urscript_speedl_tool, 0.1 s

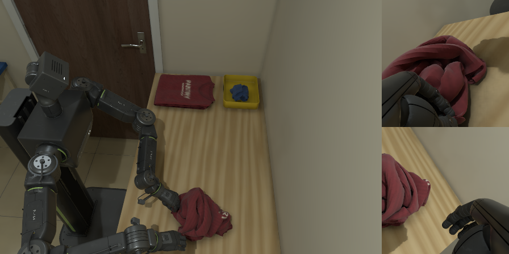R -67 1042 357, 0 100 0, 94 0 35, 61, tips 13 2 104, 18 76 105, 4 76 105, -11 77 102, -23 78 91. L -75 1226 574, 12 99 -4, -93 12 33, 0, tips 13 -37 104, 16 -49 105, 3 -45 106, -11 -41 102, -23 -42 92. Base. Camera 1265, 0 76 65, 100 -1 0

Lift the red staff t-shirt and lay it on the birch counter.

speedl(in_tool([0.000, 0.000, 0.000, 0.00, 0.00, 0.00]), a=5) # right
rq_move(62) # right
set_thumb([0.000, 0.000, 0.000]) # right
set_index([0.000, 0.000, 0.000]) # right
set_middle([0.000, 0.000, 0.000]) # right
set_ring([0.000, 0.000, 0.000]) # right
set_little([0.000, 0.000, 0.000]) # right
speedl(in_tool([-0.032, -0.017, -0.116, 0.12, -0.01, 0.00]), a=5) # left
rq_move(255) # left
set_thumb([0.000, 0.000, 0.000]) # left
set_index([0.000, 0.000, 0.000]) # left
set_middle([0.000, 0.000, 0.000]) # left
set_ring([0.000, 0.000, 0.000]) # left
set_little([0.000, 0.000, 0.000]) # left
set_base([0.000, 0.000, 0.00])
